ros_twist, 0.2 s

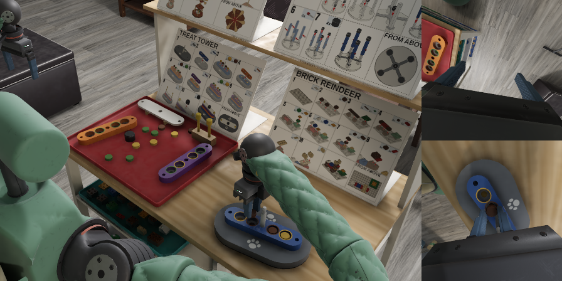R 466 -367 88, 1 0 -100, 96 -27 0, 24. L 516 550 227, 0 0 -100, 0 100 0, 110. Camera -340 -710 989, 68 40 -61, 52 -86 1

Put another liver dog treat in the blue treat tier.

right_twist: {linear: {x: -0.002, y: -0.013, z: -0.001}, angular: {x: 0.02, y: 0.01, z: 0.00}}
right_gripper: {position: 0.019}
left_twist: {linear: {x: 0.005, y: 0.000, z: -0.003}, angular: {x: 0.00, y: 0.00, z: 0.00}}
left_gripper: {position: 0.110}
